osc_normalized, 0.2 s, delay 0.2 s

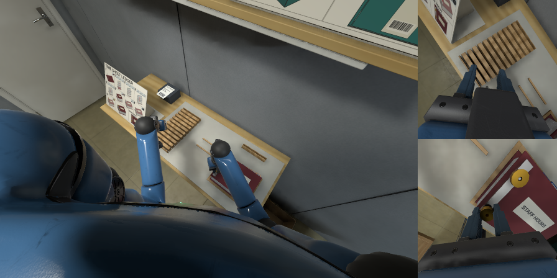R 364 55 120, 0 0 -100, 48 -88 0, 26. L 467 396 220, 52 24 -82, 42 -91 0, 44. Base. Head 17 60. Camera 95 19 886, 48 14 -86, 29 -96 0

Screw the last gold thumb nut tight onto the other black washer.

[0.000, 0.000, -0.021, 0.000, 0.000, 0.000, 1.00, 0.000, 0.000, 0.000, 0.000, 0.000, 0.000, 0.06, 0.000, 0.000, 0.000, 0.000, 0.000]
